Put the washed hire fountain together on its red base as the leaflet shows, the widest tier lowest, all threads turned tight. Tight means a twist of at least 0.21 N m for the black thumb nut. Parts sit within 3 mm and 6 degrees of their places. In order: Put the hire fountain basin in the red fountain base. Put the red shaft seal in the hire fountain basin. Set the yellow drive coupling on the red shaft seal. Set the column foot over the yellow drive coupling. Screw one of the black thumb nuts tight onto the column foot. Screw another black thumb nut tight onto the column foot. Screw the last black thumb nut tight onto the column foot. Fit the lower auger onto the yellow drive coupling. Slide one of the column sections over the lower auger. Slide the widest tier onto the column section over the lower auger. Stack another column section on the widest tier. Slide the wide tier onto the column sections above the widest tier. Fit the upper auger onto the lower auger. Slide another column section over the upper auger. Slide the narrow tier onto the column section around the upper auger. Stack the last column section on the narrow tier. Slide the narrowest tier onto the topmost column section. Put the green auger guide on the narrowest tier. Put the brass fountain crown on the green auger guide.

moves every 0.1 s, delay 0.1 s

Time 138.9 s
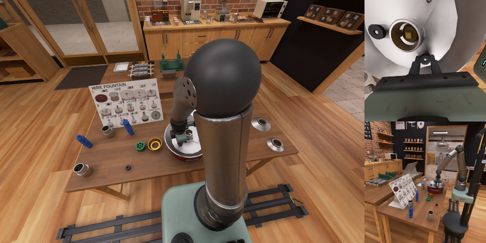C551 R495656336500600499520499402025e511524286

R501499501500557498500
R500499501500553499500
R500499500500533499500
hold
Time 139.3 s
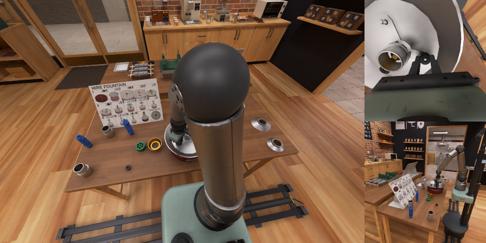C551 R495657337500600499440499420025e507525285

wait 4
R500498500
hold
hold
R500498500500500500511
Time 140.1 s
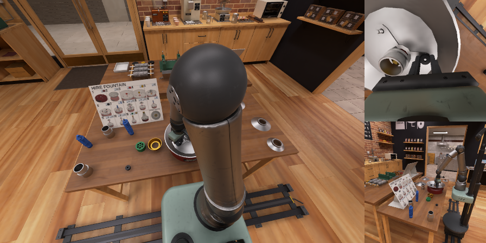C551 R495657336500600499433499426025e507525285

hold
hold
hold
R500500500500488499500
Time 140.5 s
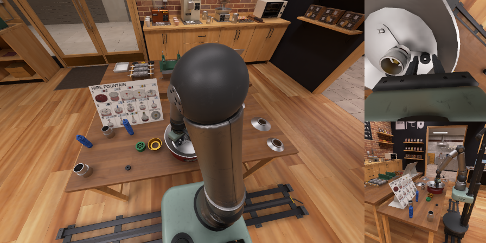C551 R495656337500600499433500426036e507525284

R500500500500465500500
R500500500499450501500
R501500500499445501500
R500500500500444500500
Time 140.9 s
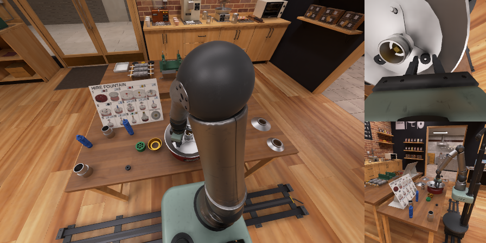C551 R495656337501600499482499402036e509525285

R500500500500444500500
R500500500499445501500
R500500500499445501500
R500500500500444501500
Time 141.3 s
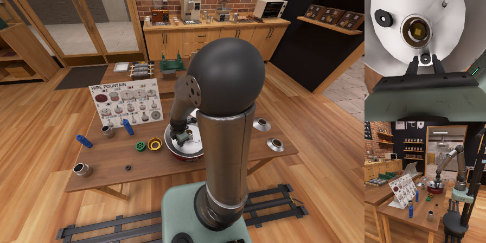C551 R495656337501600499562499421036e512524287

R500500500500444500500
R500500500499444500500
R500500500499444500500
R500500500499445501500
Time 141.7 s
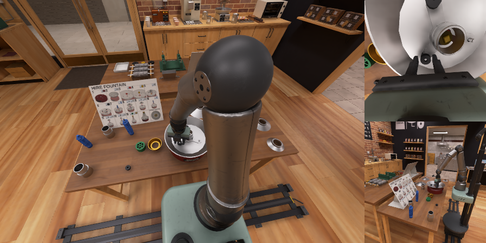C551 R495656337501600499600499494036e515524288

R500500499499445501500
R500500500500444501500
R500500500500444501500
R500500500500444500500
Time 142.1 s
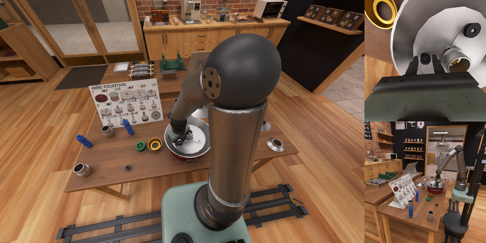C551 R495656337500600499571500571036e518524290

R500500500500445500500
R500500500499445500500
R501500500499444500500
R500500500499444501500
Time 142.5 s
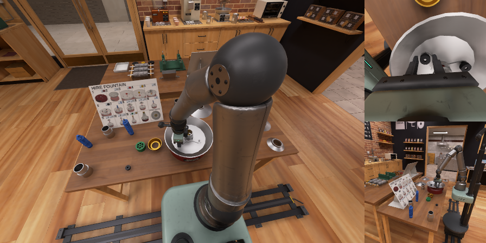C551 R495656337501600499494501600036e521524291

R500500500500444501500
R500500500500444501500
R500500500500444500500
R500500500499445500500
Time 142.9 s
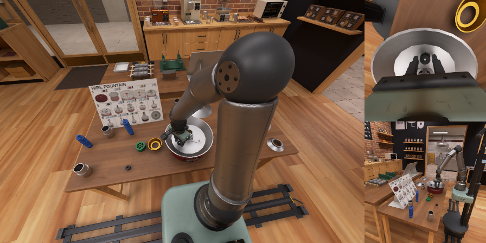C551 R495656336501600499421501561036e524524293

R500500500499445501500e505501503
R500500500500457501500
R500500500500479500500
R500500500500495500464
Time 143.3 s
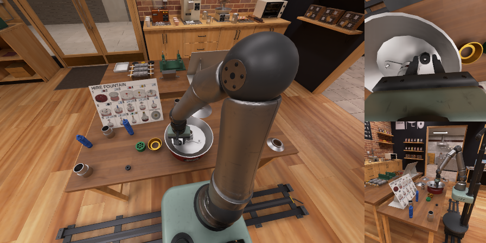C551 R495656336501600499400501497036e526525294

hold
hold
hold
R500500500500513500500
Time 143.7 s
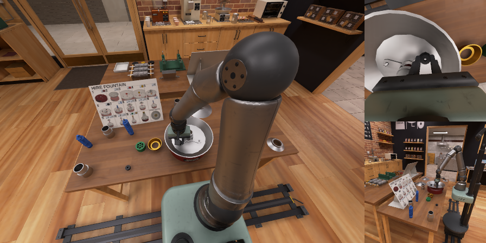C551 R495656337501600499400501495025e526525294

R500500500500537500500
R500500500500554499500
R499500500501559499500
R499500500501559499500
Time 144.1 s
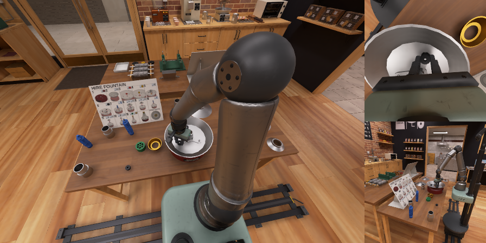C551 R495656337500600499414501552025e525524293

R499500500500559499500
R499500500500559499500
R499500500500559499500
R499499500500559499500
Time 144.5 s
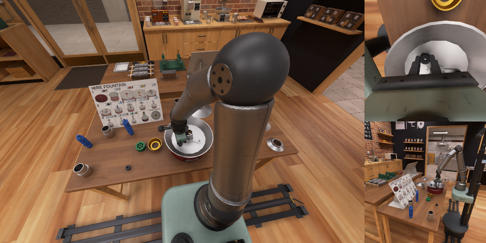C551 R495656336500600499487501599025e522524291

R499499500500559499500
R499499501500559499500
R499499501500559499500
R499499501501559499500
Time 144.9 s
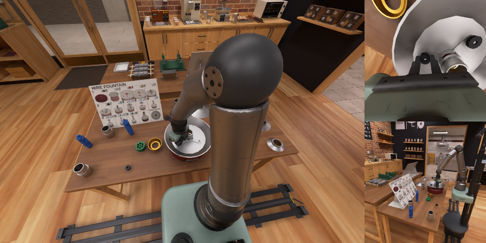C551 R495656336500600499569501572025e519524290

R499499501501559499500
R499499501501559499500
R499499501501559499500
R500499501501559498500
